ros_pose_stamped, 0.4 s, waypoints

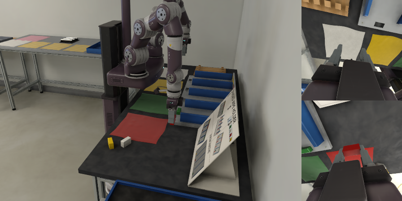R 287 -322 939, -1 0 -100, 1 -100 0, 49. L 212 557 1034, 0 1 -100, 0 -100 -1, 58. Base. Camera 466 -1407 1567, -23 87 -44, 97 26 0
right_pose: {position: {x: 0.2873, y: -0.3218, z: 0.9392}, orientation: {x: 1.000, y: 0.003, z: -0.004, w: 0.002}}
right_gripper: {position: 0.0489}
left_pose: {position: {x: 0.2120, y: 0.5572, z: 1.0341}, orientation: {x: -1.000, y: 0.001, z: 0.000, w: 0.004}}
left_gripper: {position: 0.0584}
base: {forward: 0.0000, left: 0.0000, turn_left: 0.000}

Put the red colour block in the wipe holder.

right_pose: {position: {x: 0.2918, y: -0.1762, z: 0.9398}, orientation: {x: 1.000, y: 0.000, z: -0.003, w: 0.000}}
right_gripper: {position: 0.0389}
left_pose: {position: {x: 0.2118, y: 0.5579, z: 1.0338}, orientation: {x: -1.000, y: 0.001, z: -0.001, w: 0.003}}
base: {forward: 0.0001, left: -0.0001, turn_left: 0.000}
